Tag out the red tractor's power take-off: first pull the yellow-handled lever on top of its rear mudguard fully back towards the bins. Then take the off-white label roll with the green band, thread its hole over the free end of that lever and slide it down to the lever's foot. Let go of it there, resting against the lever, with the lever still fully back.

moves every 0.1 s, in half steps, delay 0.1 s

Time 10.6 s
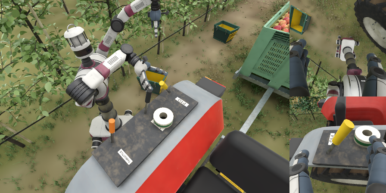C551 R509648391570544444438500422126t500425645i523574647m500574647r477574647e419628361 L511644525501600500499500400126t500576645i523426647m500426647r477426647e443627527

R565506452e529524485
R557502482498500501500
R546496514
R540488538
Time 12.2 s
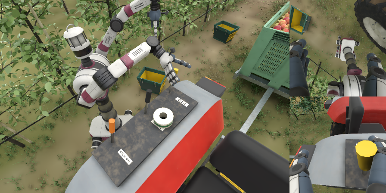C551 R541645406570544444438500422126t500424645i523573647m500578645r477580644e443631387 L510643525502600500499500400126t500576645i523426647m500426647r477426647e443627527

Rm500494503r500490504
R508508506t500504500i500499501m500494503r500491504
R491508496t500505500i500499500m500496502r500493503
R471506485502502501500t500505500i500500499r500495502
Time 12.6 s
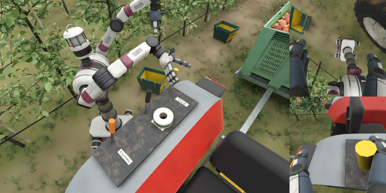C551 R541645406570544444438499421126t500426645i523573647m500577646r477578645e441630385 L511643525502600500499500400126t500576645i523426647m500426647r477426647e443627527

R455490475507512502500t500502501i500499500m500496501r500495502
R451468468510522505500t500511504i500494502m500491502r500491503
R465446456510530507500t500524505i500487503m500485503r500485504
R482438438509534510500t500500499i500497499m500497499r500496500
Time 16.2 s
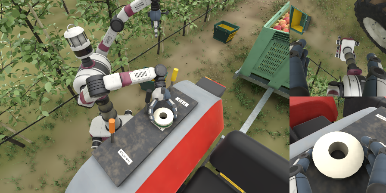C551 R512667351505550414401490488096t500442645i523553647m500556647r477553647e435630373 L511644525501600500499500400126t500576645i523426647m500426647r477426647e443627527

Rt500493500i500488500r500494500
Rt500500501i500500501m500498500r500499500
Rt500509501i500499500m500492500r500495500
Rt500520501i500497500m500488500r500493500
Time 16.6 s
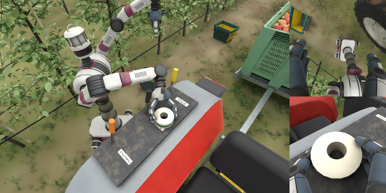C551 R512667351505550414401490488100t500438645i523545647m500556647r477550646e435630373 L511644525501600500499500400126t500576645i523426647m500426647r477426647e443627527

R500498500t500521501i500494500r500492501
R507480502498496501500t500521500i500491499m500485500r500486500
R518456503499490502500t500521500i500492499m500483500r500484500
R531432512499484504500m500482500
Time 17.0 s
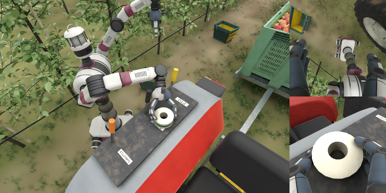C551 R513664351507550413402490486094t500444645i523543647m500555646r477551647e435630374 L511644525501600500499500400126t500576645i523426647m500426647r477426647e443627527

R541418521500478506500
R544414531500474506500
R542416538500472506500
R539418549498472507500
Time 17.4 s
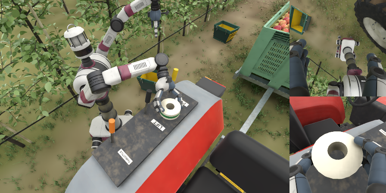C551 R522648356518551416406485471094t500443645i523543647m500554646r477551647e437628381 L511644525501600500499500400126t500576645i523426647m500426647r477426647e443627527

R534420559498472507500
R529426566498470507500
R525432574498470507500
R521442581496470507500
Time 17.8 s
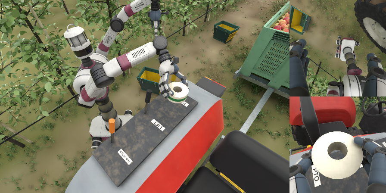C551 R530630371534552422416479450094t500443645i523543647m500554646r477551647e439627392 L511644525501600500499500400126t500576645i523426647m500426647r477426647e443627527

R517450587495470505500
R512460594495470505500
R509472597496470507500
R504492595494470508500
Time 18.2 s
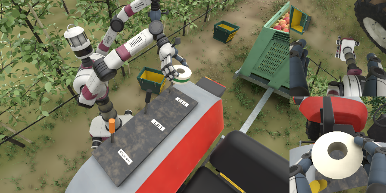C551 R533622388546552428429474435094t500443645i523543647m500554646r477550647e440626402 L511644525501600500499500400126t500576645i523426647m500426647r477426647e443627527

R501508585492470509500
R498520557492474509500
R495524526493482506500
R495518505497492503500
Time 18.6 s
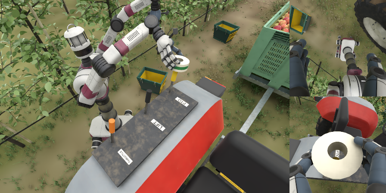C551 R533624403557551435444465424094t500443645i523542647m500554646r477550647e437624402 L511644525501600500499500400126t500576645i523426647m500426647r477426647e443627527

hold
hold
hold
R497510497503500503500
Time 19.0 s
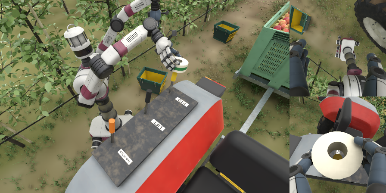C551 R533625404558551436446464424094t500443645i523542647m500554646r477550647e436623401 L511644525501600500499500400126t500576645i523426647m500426647r477426647e443627527

R496520493504500505500
R495530491503500503500
R493538491
R489552491
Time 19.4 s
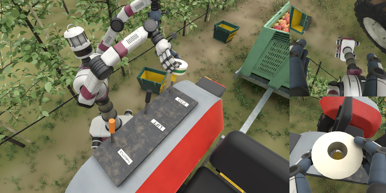C551 R532630402556553437447465423094t500443645i523542647m500554646r477550647e435623397 L511644525501600500499500400126t500576645i523426647m500426647r477426647e443627527

R484564488
R483576484
R482582482
R483578484509500495500
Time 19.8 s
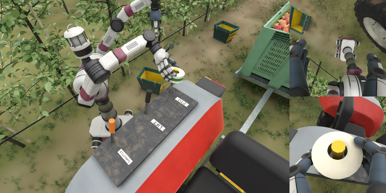C551 R529645399557553437447465423094t500443645i523542647m500554646r477550647e433623388 L511644525501600500499500400126t500576645i523426647m500426647r477426647e443627527

R486570487517500487500
R486560487521502479500
R487554489524502476500
R492546494520500482500
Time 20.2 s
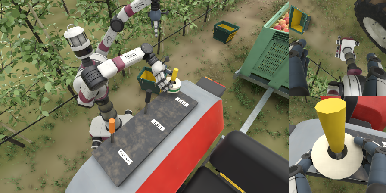C551 R526659397563553443443480420094t500443645i523542647m500554646r477550647e429625377 L511644525501600500499500400126t500576645i523426647m500426647r477426647e443627527

R496536501512500490500
R502524506
R505516509
R504508507
